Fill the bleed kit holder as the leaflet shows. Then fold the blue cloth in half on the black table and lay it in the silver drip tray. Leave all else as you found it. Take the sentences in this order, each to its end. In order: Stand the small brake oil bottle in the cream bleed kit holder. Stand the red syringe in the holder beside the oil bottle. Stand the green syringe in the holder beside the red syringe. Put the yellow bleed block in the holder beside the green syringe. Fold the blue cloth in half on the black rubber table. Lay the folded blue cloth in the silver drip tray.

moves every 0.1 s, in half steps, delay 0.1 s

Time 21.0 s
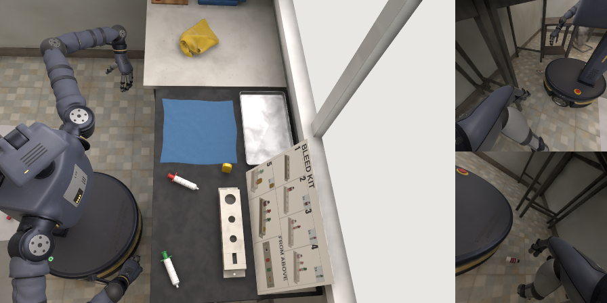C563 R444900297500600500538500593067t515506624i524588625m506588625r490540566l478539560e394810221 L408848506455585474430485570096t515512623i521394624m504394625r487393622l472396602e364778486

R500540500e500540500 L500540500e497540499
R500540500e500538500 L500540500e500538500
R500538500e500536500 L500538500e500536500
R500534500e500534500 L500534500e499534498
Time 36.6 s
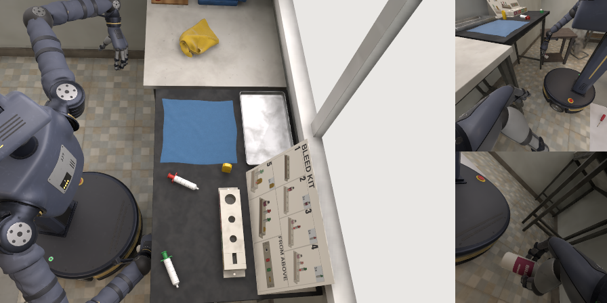C563 R464885320509600500500500600030t515522624i524567625m506567625r490543556l478542551e420797242 L408805506455585474430485570096t515512623i521394624m504394625r487393622l472396602e363738486

R500474500e500466504 L499474498e501466502
R498480501e500476504 L500480500e500474500
R498486501e500486500 L500486500e500484500
Re499494498 L500492500
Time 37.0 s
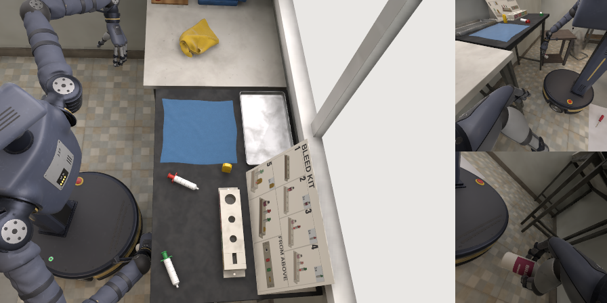C563 R463880320509600500500500600030t515522624i524567625m506567625r490543556l478542551e420791243 L408801506455585474430485570096t515512623i521394624m504394625r487393622l472396602e364732486

hold
hold
R498494496 L500494500
R495478485500498496500 L499474503502500499500
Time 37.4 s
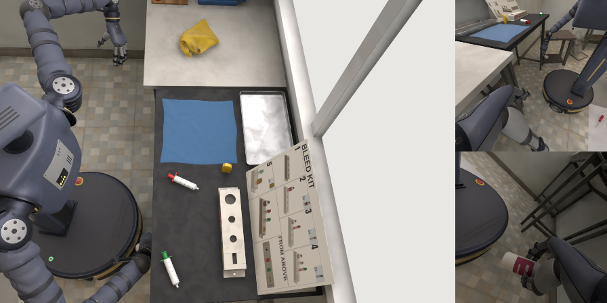C563 R463880320509600500500500600030t515522624i524567625m506567625r490543556l478542551e420791243 L408800506455585474430485570096t515512623i521394624m504394625r487393622l472396602e364732486

R489462472502498490500 L497452504
R483446459502496486500 L495436503501498497500
R480436449503496483500 L495428504503498496500
R480430448503496483500 L497426504503500496500
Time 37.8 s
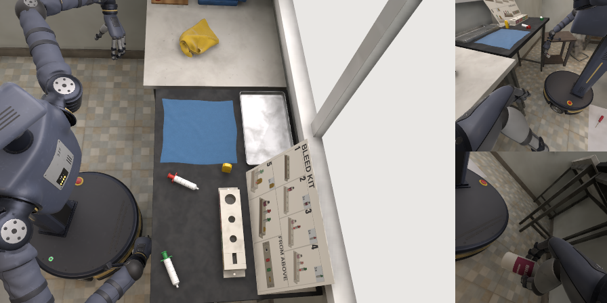C563 R461871313518598501498500600030t515522624i524567625m506567625r490543556l478542551e414786236 L408789507456586475430485569096t515512623i521394624m504394625r487393622l472396602e362729484

R478428449501496484500 L502428499501500497500
R481424451501496488500 L511428495503500496500
R485422454501498493500 L519430489502500495500
R487422458 L528436480502498495500
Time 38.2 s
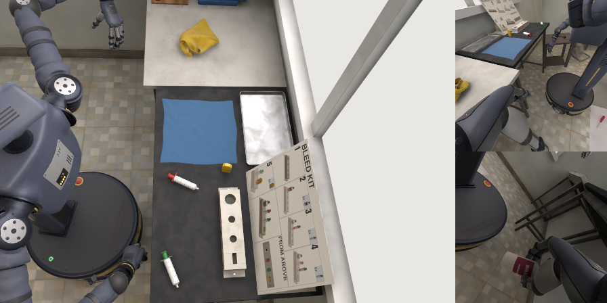C563 R457854302528596503495499600030t515522624i524567625m506567625r490543556l478542551e402772225 L409773506459588477429485569096t515512623i521394624m504394625r487393622l472396602e360724482

R486422460 L536444474504498494500
R488420461499500503500 L545454468504500494500
R489418463500500504500 L549462463504500494500
R490418465501500506500 L553468462504498494500e505484497
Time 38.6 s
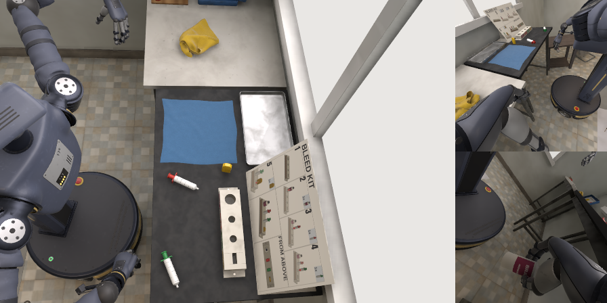C563 R453834292528596503495499600030t515522624i524567625m506567625r490543556l478542551e389756219 L420761499464591480428487568096t515512623i521394624m504394625r487393622l472396602e360721481

R489418463499502507500 L554470459503498492500
R489418463 L554470459503498492500
R490418465500502504500 L554470459505498491500
R490418465501502506500 L555472461506500493500
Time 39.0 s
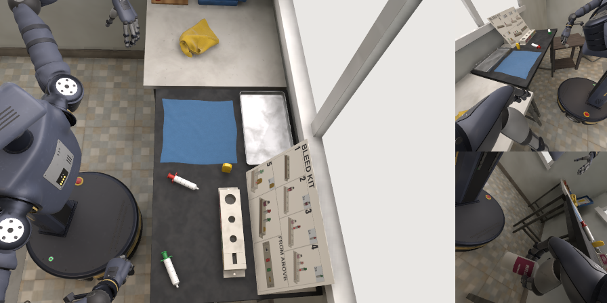C563 R450815284524597502497499600030t515522624i524567625m506567625r490543556l478542551e379746218 L432754490470594482427489567096t515512623i521394624m504394625r487393622l472396602e362718482

R489418463499500507500 L554472459504500494500
R489418463498500505500 L553474457503498492500
R490418465500502504500 L552476455503498492500e518488505
R492416469 L551478454503498492500
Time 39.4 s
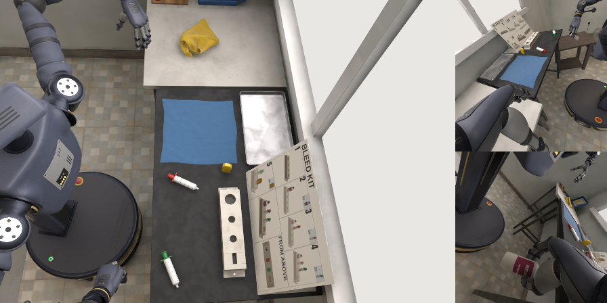C563 R448799277521598501497499600030t515522624i524567625m506567625r490543556l478542551e373741219 L442749482474595485426490566096t515512623i521394624m504394625r487393622l472396602e366717483

R499416474e483498501 L552482451505498491500
R510418489501498497500 L549486450506500493500
R522422505502496490500 L549488448504500494500
R538438529500496482500 L549492446503498492500
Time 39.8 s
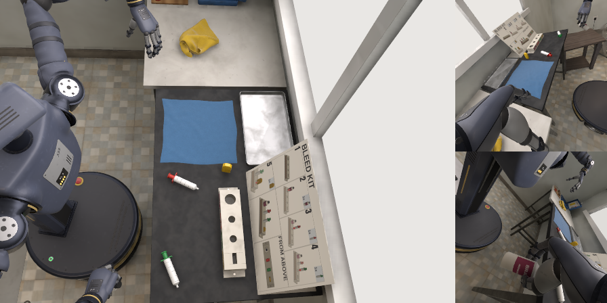C563 R450779273524597503496498600030t515522624i524567625m506567625r490543556l478542551e370740219 L455745469479597489425492566096t515512623i521394624m504394625r487393622l472396602e373715485

R551454547501494475500 L547496445503498492500e525492506
R556462558502492472500 L546496443503498492500e529488504
R556466558504492471500 L545496441503500492500
R556466558504492471500 L546498443505500491500
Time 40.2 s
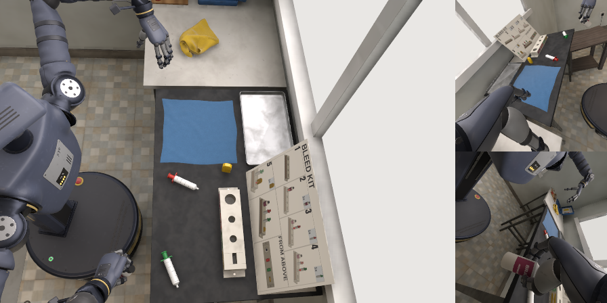C563 R462769285543590505491498600030t515522624i524567625m506567625r490543556l478542551e383743218 L465744456485598491424494565096t515512623i521394624m504394625r487393622l472396602e380713486

R554466558504494471500 L546498443505498491500
R554468558504494471500 L546496443503498492500
R554468558502492471500 L544496444504500494500e547484500
R556466558502492471500 L546498443504500494500
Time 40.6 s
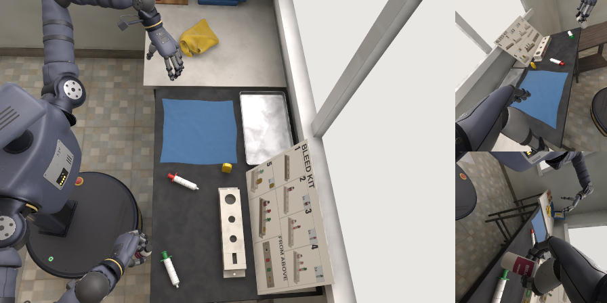C563 R474763296558581509486499599030t515522624i524567625m506567625r490543556l478542551e394746219 L474743445490599494423496564096t515512623i521394624m504394625r487393622l472396602e387712488

R556468558504492471500e568508517 L546498443503498492500
R557470559505494473500e563506517 L546496443503498492500
R558472557503494474500e566504522 L544496444505498491500
R563482554502494477500 L543498446503498492500
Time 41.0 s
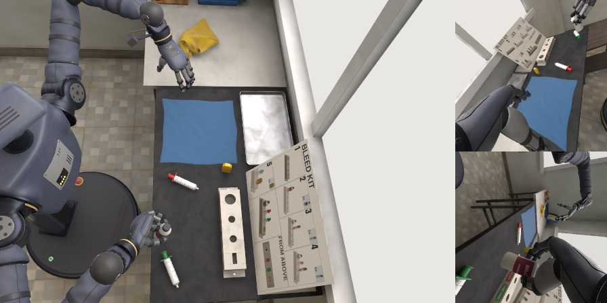C563 R489754311575565515480501598030t515522624i524567625m506567625r490543556l478542551e414748224 L486743431495600498423498563096t515512623i521394624m504394625r487393622l472396602e401703484

R570490553503494479500 L540498450503500492500
R571500553503496483500 L534498460
R572506550501498488500 L526498470502500495500
R574512549500498491500 L513498485
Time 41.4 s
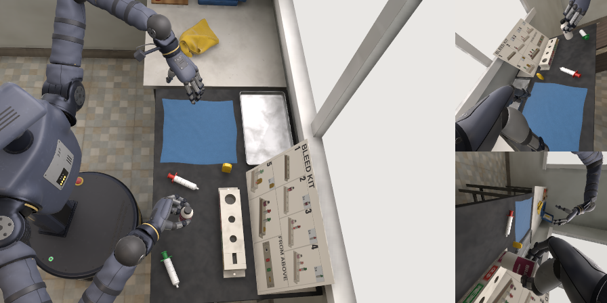C563 R503753321581556518477502597030t515522624i524567625m506567625r490543556l478542551e426751229 L493743422499600500423499563096t515512623i521394624m504394625r487393622l472396602e407697480

R574514549502498490500 L503498496
R573516547500498491500
R575516546500498491500
R576516544501498493500e550508554
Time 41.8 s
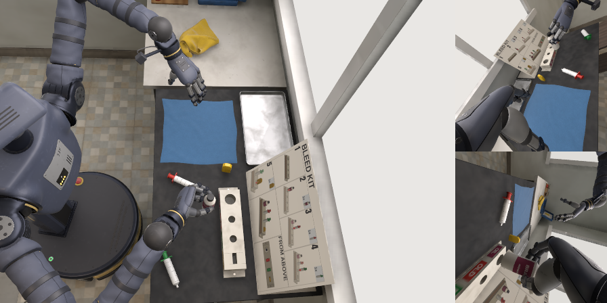C563 R522756334585550520475503597030t515522624i524567625m506567625r490543556l478542551e443755243 L494742421500600500422500563096t515512623i521394624m504394625r487393622l472396602e409695479

R573518543501498493500e545506554
R560522538501500493500
R544530528500500496500
R526534512500500496500
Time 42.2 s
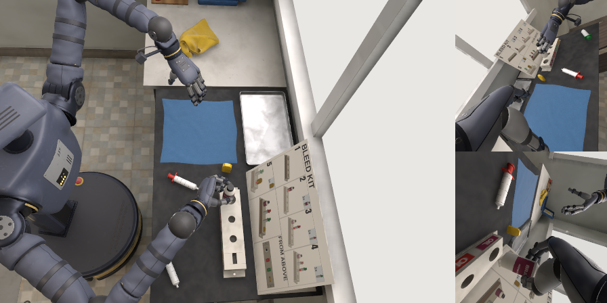C563 R536761342586546521474504596030t515522624i524567625m506567625r490543556l478542551e451757253 L494742421500600500422500563096t515512623i521394624m504394625r487393622l472396602e408695479

R510532502
R501522497
R499510498
hold
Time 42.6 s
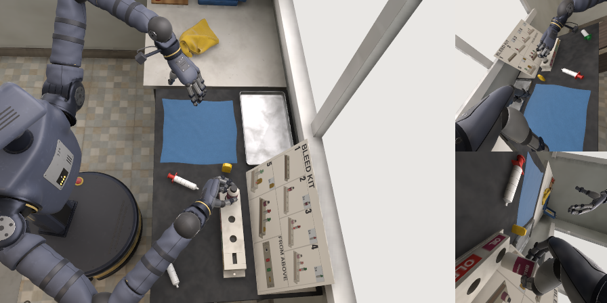C563 R537766342587545521474504597030t515522624i524567625m506567625r490543556l478542551e451760254 L494742421500600500422500563096t515512623i521394624m504394625r487393622l472396602e408695479

R500502500
hold
hold
R499502503504500503500
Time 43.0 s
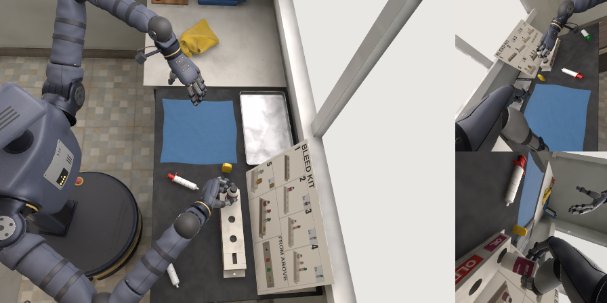C563 R537766342587545521474504597030t515522624i524567625m506567625r490543556l478542551e450760254 L494742421500600500422500563096t515512623i521394624m504394625r487393622l472396602e408695479

R499504503507500506500
R500506500
R500506500
hold
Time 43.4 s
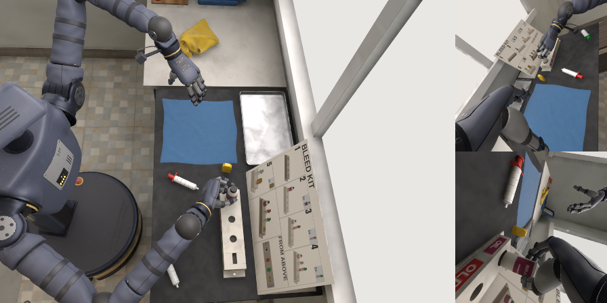C563 R537767343586546523474501597030t515522624i524567625m506567625r490543556l478542551e450761254 L494742421500600500422500563096t515512623i521394624m504394625r487393622l472396602e408695479

R500500500
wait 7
R500502500
hold
R500502500
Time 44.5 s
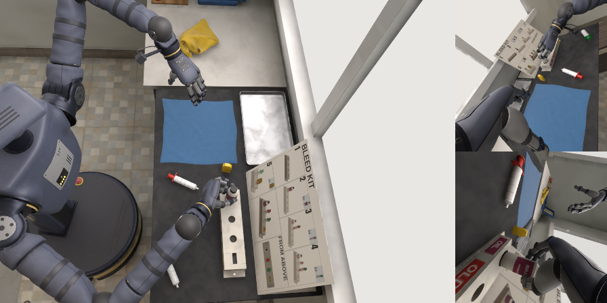C563 R537768343586546523474501597030t515522624i524567625m506567625r490543556l478542551e450762254 L494742421500600500422500563096t515512623i521394624m504394625r487393622l472396602e408695479

R498502501502500499500
R497502499
R499502498
R500502500
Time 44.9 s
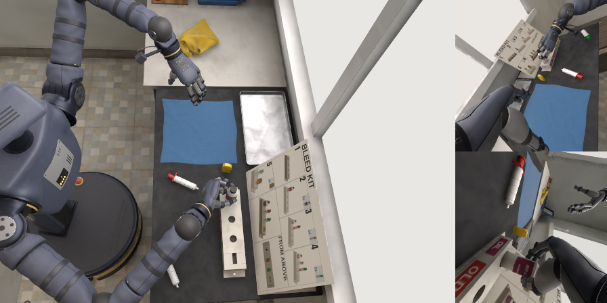C563 R537768343586546523474500597030t515522624i524567625m506567625r490543556l478542551e450762254 L494742421500600500422500563096t515512623i521394624m504394625r487393622l472396602e408695479

R500504500
R500506500
R500508500
R500510500
